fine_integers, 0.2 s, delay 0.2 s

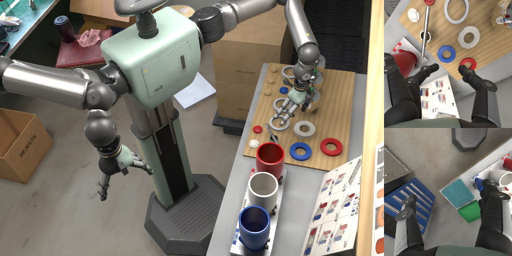R 383 -350 1368, -1 0 -100, 0 100 0, 126, tips 0 -75 145, 23 74 147, 0 74 147, -23 74 147. L 363 442 1024, 0 -1 -100, 16 99 -1, 39, tips 0 30 145, 23 -102 130, 0 -26 146, -23 -103 129. Base. Camera 1048 -481 2300, -56 32 -76, 62 78 -12
38309,-34952,136798,-5,-31313,49,12610,0,-7531,14509,2303,7364,14674,0,7364,14674,-2303,7364,14674,36319,44193,102444,-2507,-31272,128,3863,0,3037,14493,2303,-10170,13005,0,-2596,14649,-2303,-10294,12859,0,0,0

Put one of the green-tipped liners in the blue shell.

38309,-34945,136807,-6,-31310,65,12610,0,-7528,14510,2303,7360,14675,0,7361,14675,-2303,7360,14675,31590,54302,101234,-2379,-31383,47,3631,0,2802,14492,2303,-10361,12801,0,-2591,14645,-2303,-10306,12958,-3,16,0
